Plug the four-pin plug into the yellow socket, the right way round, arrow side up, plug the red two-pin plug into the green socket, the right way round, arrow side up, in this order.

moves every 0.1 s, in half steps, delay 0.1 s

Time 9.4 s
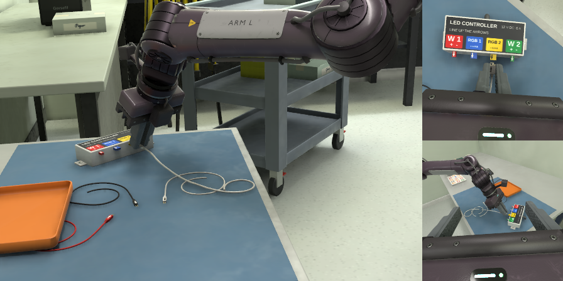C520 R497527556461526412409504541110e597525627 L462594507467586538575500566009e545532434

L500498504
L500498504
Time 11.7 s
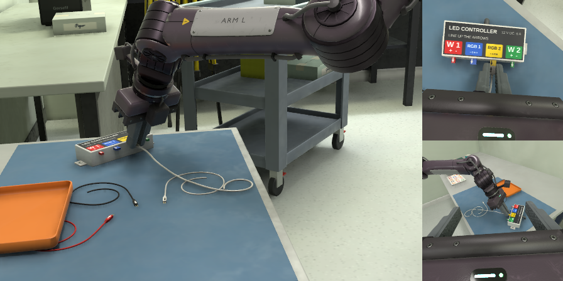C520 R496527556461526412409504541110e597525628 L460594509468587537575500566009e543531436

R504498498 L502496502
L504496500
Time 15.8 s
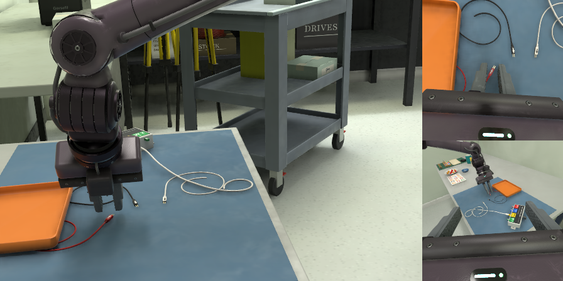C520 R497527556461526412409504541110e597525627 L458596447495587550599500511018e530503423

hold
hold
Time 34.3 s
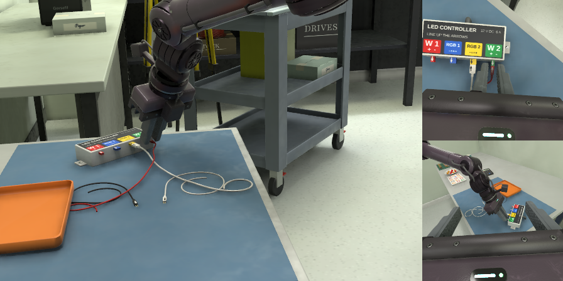C520 R497527556461526412409504541110e597525627 L467594515468587538576500565014e531512430

L509454491
L511428487
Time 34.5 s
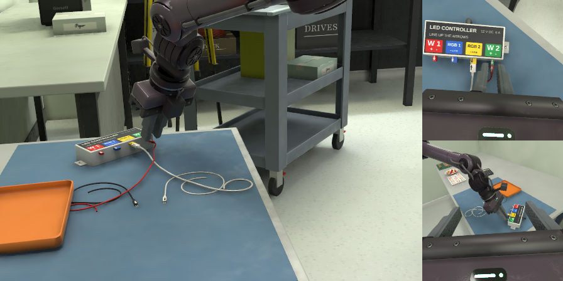C520 R497527556461526412409504541110e597525627 L467592515468587538576500565014e532511429

L511412485
L511404489
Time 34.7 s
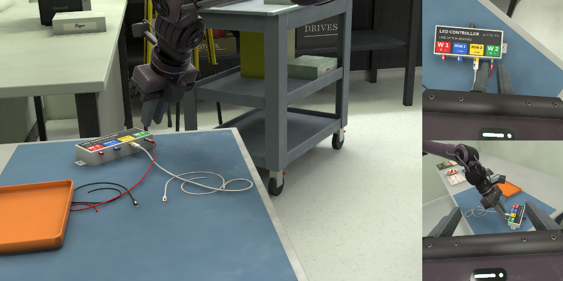C520 R497527556461526412409504541110e597525627 L468582513467587538576500565014e532509426

L509406493
L504428494
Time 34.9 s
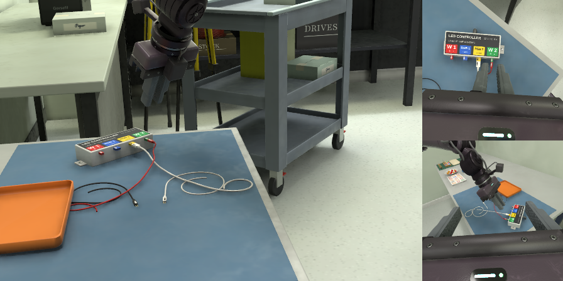C520 R497527556461526412409504541110e597525627 L469572512467586538576500565014e531505423

L504456496
L504480496500500500500
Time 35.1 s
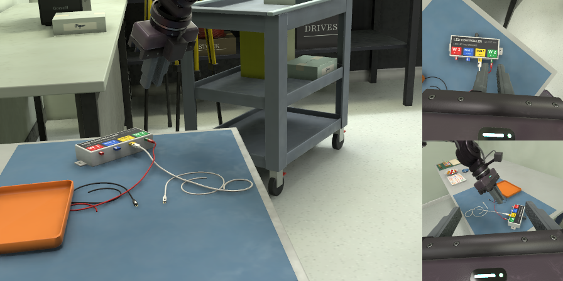C520 R497527556461526412409504541110e597525627 L469565512467587538576500565014e531501421

hold
hold
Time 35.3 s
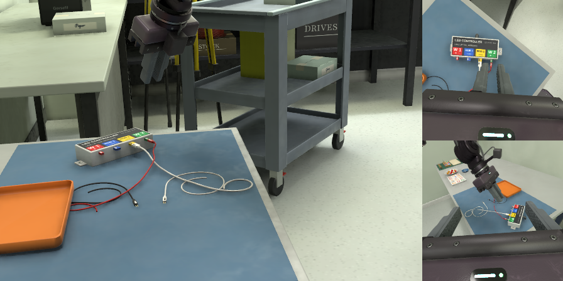C520 R497527556461526412409504541110e597525627 L470563511467587538576500565014e530500421

hold
hold
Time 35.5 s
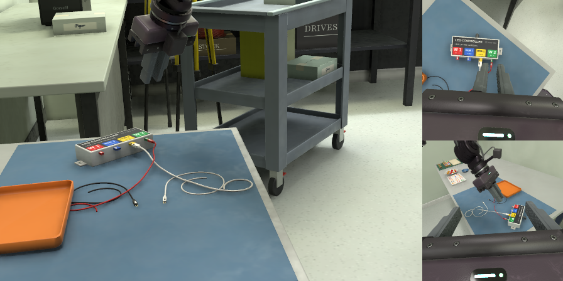C520 R497527556461526412409504541110e597525627 L469564511467587538576500565014e530500421

hold
hold
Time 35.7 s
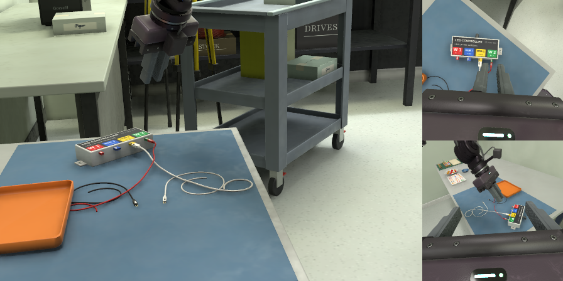C520 R497527556461526412409504541110e597525627 L469564511467587538576500565014e530500421

hold
hold
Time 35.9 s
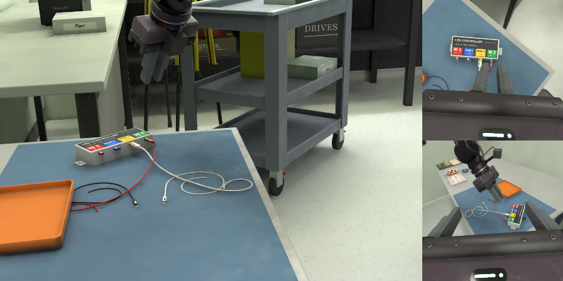C520 R497527556461526412409504541110e597525627 L470564511467587538576500565014e530500421

hold
hold
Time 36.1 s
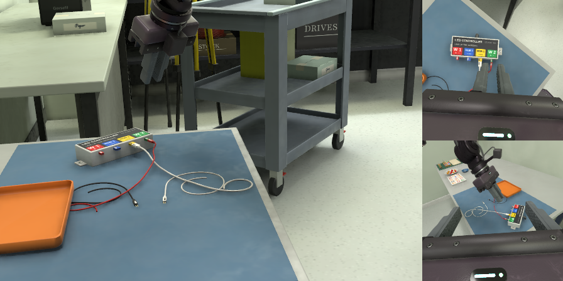C520 R497527556461526412409504541110e597525627 L470564511467587538576500565014e530500421

done
